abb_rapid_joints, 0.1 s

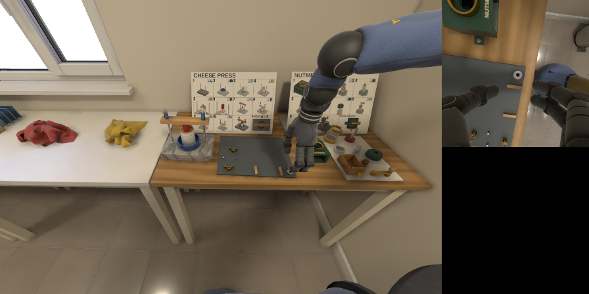R joints 140 55 -132 137 -71 18 -10, 524 -319 904, 0 1 -100, -100 7 0, 59, tips 0 -41 167, 15 40 168, -15 40 168. Torso joints 527. Base. Head -6 42. Camera 137 -16 1349, 73 -7 -68, -11 -99 0
MoveAbsJ [139.6,54.7,-132.4,137.3,-71.0,18.3,-10.4], vmax, fine, tool0;
g_MoveTo 59.0;
Set_thumb [0.0,-41.4,167.0];
Set_index [15.2,40.2,168.5];
Set_middle [-15.2,40.1,167.9];
Set_torso [527.2];
Set_base [0.0,0.0,0.0];
Set_head [-6.0,42.3];

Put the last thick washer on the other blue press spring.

MoveAbsJ [138.4,55.8,-134.0,138.0,-70.7,15.4,-11.3], vmax, fine, tool0;
g_MoveTo 59.2;
Set_thumb [0.0,-41.2,167.7];
Set_index [15.2,40.5,168.2];
Set_middle [-15.2,40.4,168.0];
